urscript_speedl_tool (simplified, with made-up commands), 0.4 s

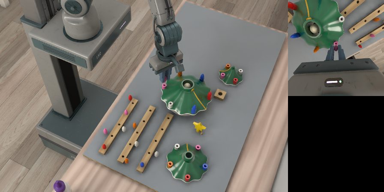R 79 1033 823, 0 100 0, -86 0 -52, 13. Base. Camera 1155, 0 81 58, 100 0 0

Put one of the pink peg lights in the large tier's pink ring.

speedl(in_tool([0.001, 0.000, 0.058, 0.00, 0.00, 0.00]), a=5)
rq_move(235)
set_base([0.000, 0.000, 0.000])
